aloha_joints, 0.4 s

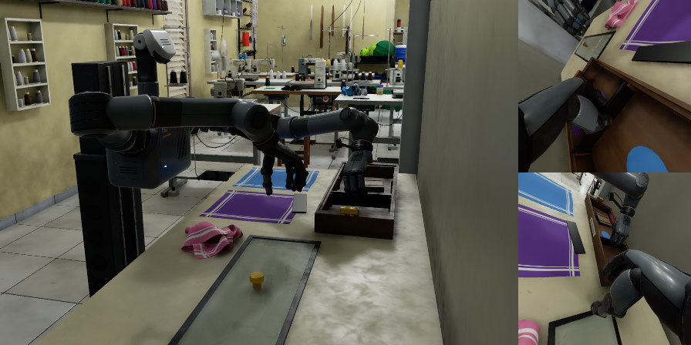R joints 93 97 -83 126 112 -49 -7, 516 -199 131, 0 -1 -100, 60 80 -1, 56, tips 17 11 123, 27 83 125, 6 83 124, -16 83 121. L joints 72 29 -42 55 96 -82 -74, 693 45 43, 18 -7 -98, 25 97 -2, 1, tips 17 -39 123, 25 -58 124, 6 -54 124, -13 -51 120. Torso joints 497. Base. Camera 792 -1398 501, -26 93 -26, 96 27 -1
[1.260, 0.497, -0.734, 0.968, 1.680, -1.424, -1.284, 0.01, 0.017, -0.039, 0.123, 0.025, -0.058, 0.124, 0.006, -0.054, 0.124, -0.013, -0.051, 0.120, 1.628, 1.692, -1.451, 2.207, 1.959, -0.850, -0.128, 0.58, 0.017, 0.011, 0.123, 0.027, 0.083, 0.125, 0.006, 0.083, 0.124, -0.016, 0.083, 0.121, 0.497, 0.000, 0.000, 0.000]

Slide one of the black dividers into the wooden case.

[1.249, 0.487, -0.737, 0.956, 1.673, -1.413, -1.298, 0.00, 0.018, -0.060, 0.114, 0.025, -0.049, 0.121, 0.006, -0.046, 0.120, -0.013, -0.048, 0.119, 1.628, 1.690, -1.452, 2.205, 1.959, -0.849, -0.128, 0.58, 0.017, 0.011, 0.123, 0.027, 0.083, 0.125, 0.006, 0.083, 0.124, -0.016, 0.083, 0.121, 0.497, 0.000, 0.000, 0.000]
